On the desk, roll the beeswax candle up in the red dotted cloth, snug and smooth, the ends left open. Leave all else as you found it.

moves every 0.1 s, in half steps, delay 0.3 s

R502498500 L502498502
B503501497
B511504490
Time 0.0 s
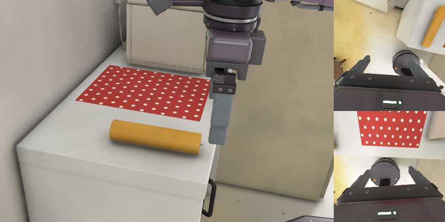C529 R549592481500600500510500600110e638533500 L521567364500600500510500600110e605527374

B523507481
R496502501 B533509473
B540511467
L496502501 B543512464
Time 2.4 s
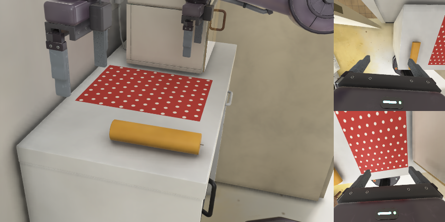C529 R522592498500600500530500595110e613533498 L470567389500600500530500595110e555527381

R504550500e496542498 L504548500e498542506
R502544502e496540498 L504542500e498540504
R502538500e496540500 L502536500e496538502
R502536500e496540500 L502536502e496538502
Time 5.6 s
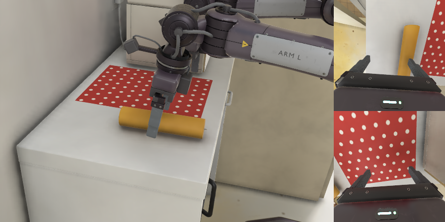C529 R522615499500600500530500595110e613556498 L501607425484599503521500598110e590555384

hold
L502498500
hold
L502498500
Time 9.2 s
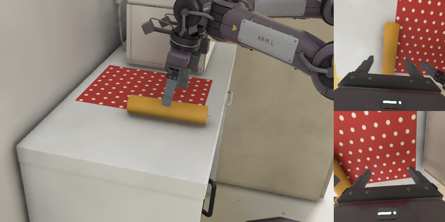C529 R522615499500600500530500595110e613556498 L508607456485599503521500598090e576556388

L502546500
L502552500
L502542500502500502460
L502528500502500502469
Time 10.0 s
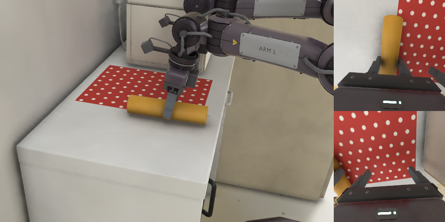C529 R523615499500600500530500595110e613556498 L508618456484599504521500598046e580556392

hold
R502498500500502500460 L500502500500502500500
R512496496500518500460 L500476506500510500500
R524494494500536500460 L498448516500522502500
R534490492500550500500 L496450530500538506500
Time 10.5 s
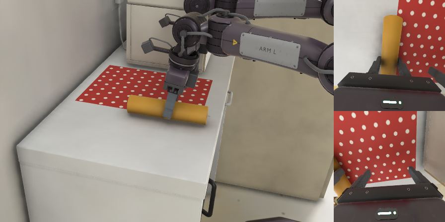C529 R523615498500600500531500595110e613556498 L508618456484599503521500598045e579556392

R540488490500556500500 L496472538500552510500
R542490490500560500460 L496488544500560510500
R540492492500560500460 L494494544500562510500
R536492498500560500468 L492496544498560510500
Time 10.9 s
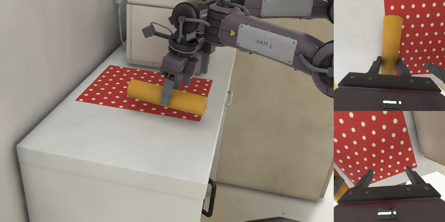C529 R529613497500600500562500579080e619556499 L507611462482598508547502588045e577556391

R536490504500560500500 L492496544498558510500
R536490512500560500500 L492498542496560510500
R534490520500560500500 L494498542494560512500
R532492522500560500500 L494496544494558512500
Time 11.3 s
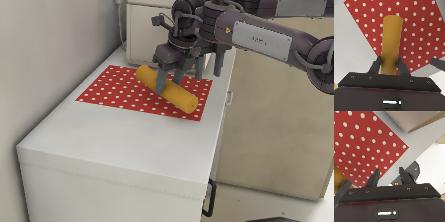C529 R537611497500600500591500542042e626555501 L505610472480597515582508557045e575555395

R532492522500558500500 L494496544494558512500
R530492520500552498500 L494498544492560510500
R524492516500542498500 L494502542492556510500
R512496508502524500500 L492516542494544510500
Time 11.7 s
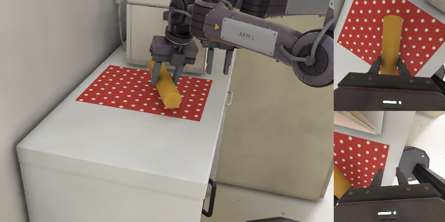C529 R543610501499600499600501503038e631554502 L503610481480596519597516520045e570555398

L494528538496530506500
R502498498500500500500 L498520522498514502500
L500504506
hold
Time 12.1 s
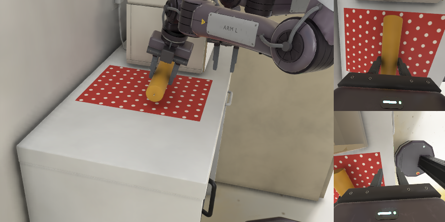C529 R547609504500600500597500477038e634554504 L502613491481596521596523482045e562552403

hold
hold
hold
L502510498
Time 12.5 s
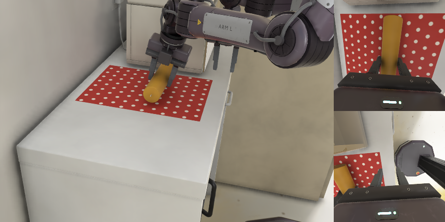C529 R547608504500600499597500477038e634554504 L501615493481596521595523478045e560551406

L502520498
L502516498500500502500
L500508498500500502516
hold
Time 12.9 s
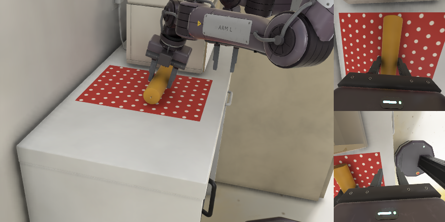C529 R547609504500600500597500478038e634554504 L501617493481596521595523478045e560551406

hold
L500506496
hold
hold
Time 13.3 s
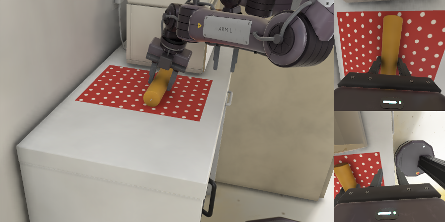C529 R547608504500600500597500478038e634554504 L501618493480596521595524478045e559551406

R502498498
L504498498
hold
hold
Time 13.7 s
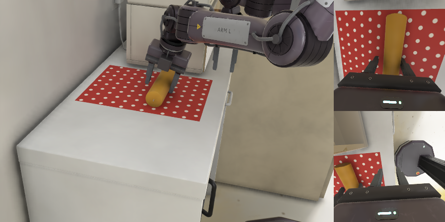C529 R547609504500600500597500478038e634554504 L501619493480596521595524478061e559551406

hold
hold
hold
L500498498
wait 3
L500478476
L500456452500500500477
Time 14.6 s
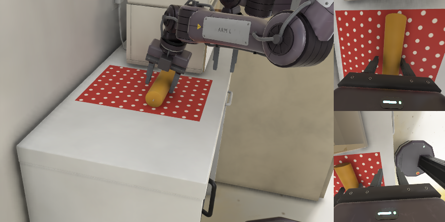C529 R547609504500600500597500478038e634554504 L501619492480596521595524478061e559551406

L502446436
L508446432
L530464436494500496500
R498502500 L554484440488498492500
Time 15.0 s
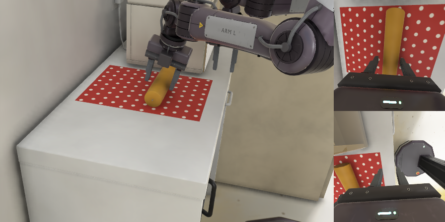C529 R547609504500600499597500478038e634554504 L501611484480596521595524478061e564553399

R482512504 L572502450486498490500
R462522506 L578516458484498488500
R450534506 L570540466482498484500
R446544508 L556560476484498482500
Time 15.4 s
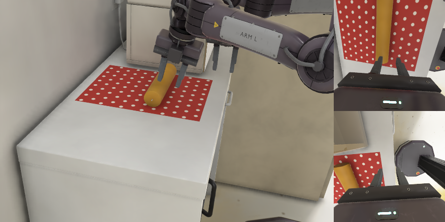C529 R546609504500600500597500478038e634554504 L509607472484597516596519478038e571555394

R460546506 L538562486486498482500
R480540504 L522550492490500486500
R496522502 L512526498494500492500
R502506498 L506508500498500498500
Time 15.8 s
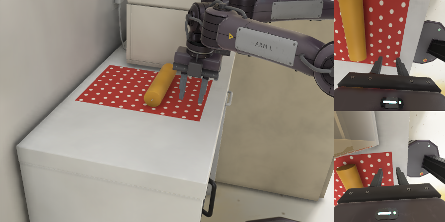C529 R535619506500600499597499478038e621556496 L523618466497600502597503478038e578556392

hold
L500498498
hold
hold
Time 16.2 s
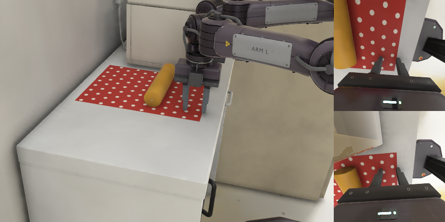C529 R534622506500600500597500478038e620556494 L525622466501600500597499478038e577556394

R502500500 L500500500
R502502500 L498504498
R502504498 L498506498
R502504498 L500506498
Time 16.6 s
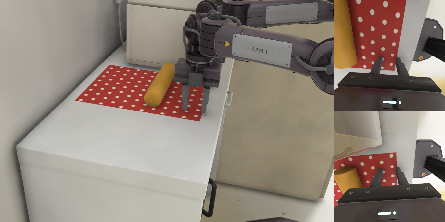C529 R534622506500600500597500478038e620556494 L525622466501600500597499478038e577556394

R502504498 L502506500
L502508500
hold
L502508498
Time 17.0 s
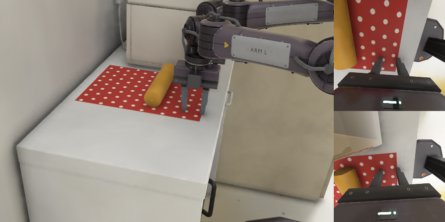C529 R534623506500600500597500478038e620556493 L524623466500600500597500478038e576556394

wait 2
R502504500500502498492 L502508498500502500492
hold
R502504500500500500500 L502508498500500498500
L502508498500500498492
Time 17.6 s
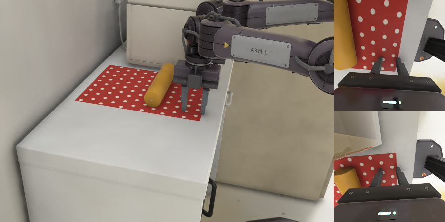C529 R534623506500600500597500477038e619556494 L524623466500600500597500478038e576556394

R504504498500500498492 L504508498500500500492
L506508496498500500492
R504504498500500500492 L506508496498500498492
L504508496500500498492
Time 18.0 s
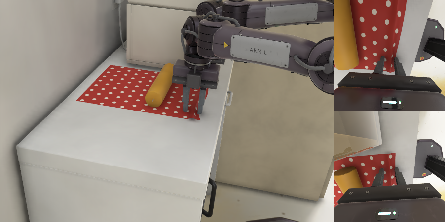C529 R534623506500600500597500477024e619556494 L524623466500600500597500477022e576556394

R504504500500500498494 L506508496500500500494
L506508496500500500495
R504504500500500500497
L504508496498500498497
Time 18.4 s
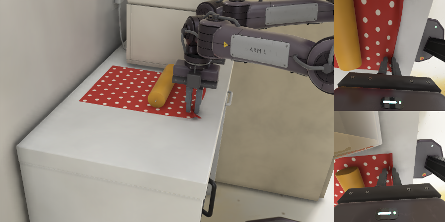C529 R534623506500600500597500477015e620556494 L524623466500600500597500477011e576556394

R504504500500500500497
hold
hold
hold
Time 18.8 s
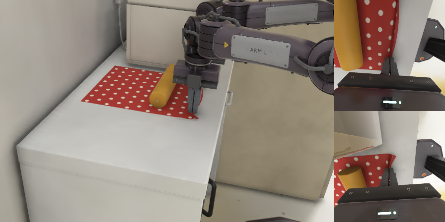C529 R534623506500600500597500477002e620556493 L524623466500600500597500477002e576556394

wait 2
R500482500500500502500 L500486498500500502500
R496460500500500504500 L496464498502500506500
R488446502502500508500 L488448502502500510500
R482444504504500512500 L482446504502500512500
R472448508504500512500 L474448506502500512500
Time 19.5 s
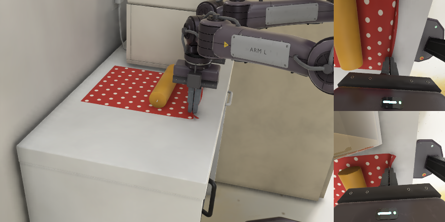C529 R533620506498600500597501477002e621556495 L523621466499600500597501477002e577556393

R464452508502500512500 L466454508504500512500
R458460510 L460462510
R452470510 L454470510
R448482512 L450480512498500498500
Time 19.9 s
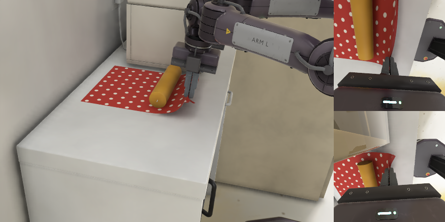C529 R528609507490600502597510477002e620556500 L518609467490600502597510477002e574556392

R446492512500500498500 L450492510498500496500
R450506512500500494500 L452506510500500496500
R454516510498500492500 L454516510498500494500
R466522506498498494500 L466520508498500494500
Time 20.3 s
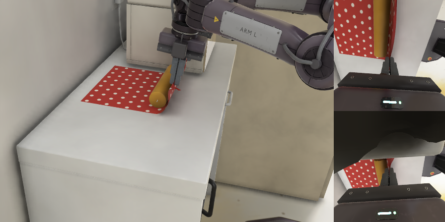C529 R519604509489599502597511477002e611556501 L509604469489599502597511477002e570555398

R478524504498500494536 L480520504500500494536
R492514502 L492514500500500496500
R500502498500500500500
hold
